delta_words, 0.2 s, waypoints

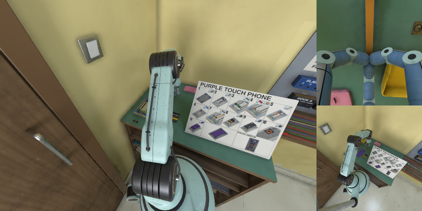R 115 571 744, -2 100 -4, -57 2 82, 2, tips 0 -9 133, 8 4 133, -8 4 132. Base. Head -97 43. Camera 599, 0 68 73, 100 0 0

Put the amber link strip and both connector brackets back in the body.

R left 14 up 11 near 7 close 2t500501499i497499498m502499498 B500500500
